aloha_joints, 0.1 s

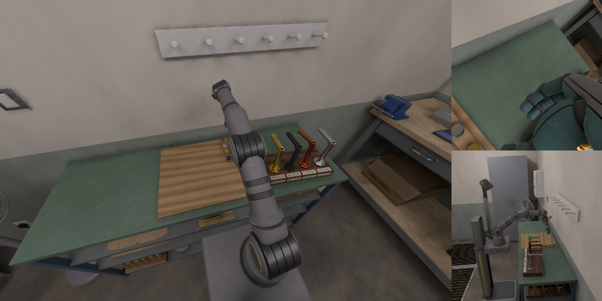R joints -4 47 -8 46 -16 81 83, 613 -52 203, 1 25 -97, 13 -96 -25, 42, tips 12 12 104, 18 67 105, 3 66 106. Torso joints 577. Base. Camera 17 138 688, 65 -18 -73, -26 -97 0
[-0.068, 0.816, -0.148, 0.810, -0.281, 1.422, 1.456, 0.52, 0.012, 0.012, 0.104, 0.018, 0.067, 0.105, 0.003, 0.066, 0.106, 0.577, 0.000, 0.000, 0.000]

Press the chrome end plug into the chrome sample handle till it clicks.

[-0.165, 0.935, -0.195, 0.827, -0.382, 1.307, 1.529, 0.52, 0.012, 0.013, 0.104, 0.017, 0.068, 0.105, 0.003, 0.067, 0.105, 0.577, 0.000, 0.000, 0.000]
